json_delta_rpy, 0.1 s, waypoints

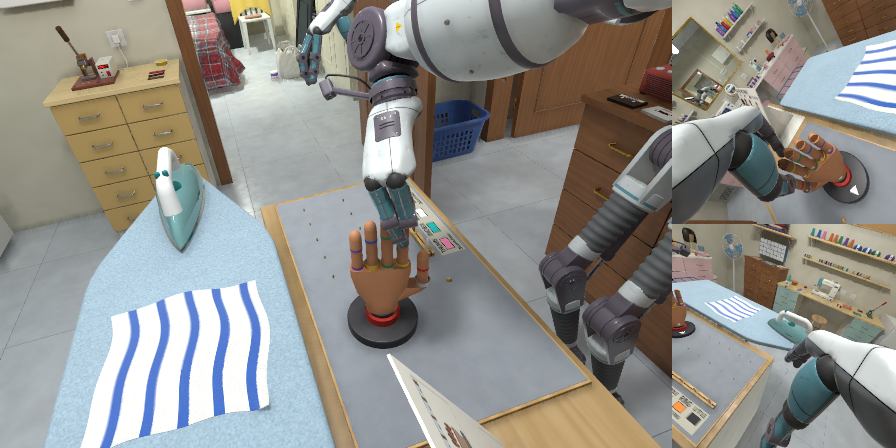R 662 -364 267, -6 25 -97, 97 24 0, 119, tips 21 -14 152, 30 130 154, 6 130 154. L 706 212 210, -18 12 -98, -38 -92 -4, 19, tips 21 -30 153, 23 -86 155, 9 -54 93. Camera 872 661 573, -13 -79 -60, -97 22 -10

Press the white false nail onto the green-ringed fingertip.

{"right": {"position": {"x": 0.2, "y": 0.4, "z": -0.2}, "thumb": {"thumb_x": -0.1, "thumb_y": 0.1, "thumb_z": 0.0}, "index": {"index_x": 0.1, "index_y": -0.1, "index_z": 0.0}, "middle": {"middle_x": -0.1, "middle_y": -0.1, "middle_z": 0.0}}, "left": {"position": {"x": -0.9, "y": -2.0, "z": 22.0}, "rotation": {"roll": 0.3, "pitch": 0.4, "yaw": -0.6}, "thumb": {"thumb_x": 0.2, "thumb_y": 0.2, "thumb_z": 0.0}, "index": {"index_x": 0.4, "index_y": -0.5, "index_z": -0.1}, "middle": {"middle_x": 0.0, "middle_y": -0.1, "middle_z": 0.3}}}
